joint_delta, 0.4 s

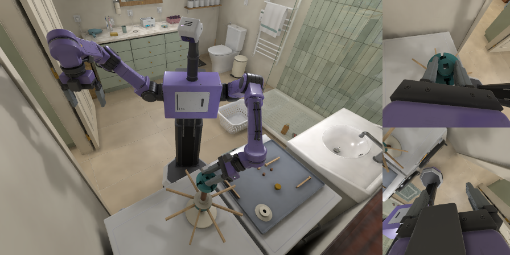R joints 169 37 27 63 68 159 114, 431 -413 581, 0 0 -100, 0 -100 0, 94. L joints 137 2 9 70 71 -77 101, 623 43 350, 8 -78 -62, -100 -10 0, 39. Torso joints 824. Base. Camera 1013 -67 1022, -71 6 -70, 4 100 4

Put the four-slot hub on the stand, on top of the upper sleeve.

R501500500501500500500500 L489501500509500515477490 B500500500
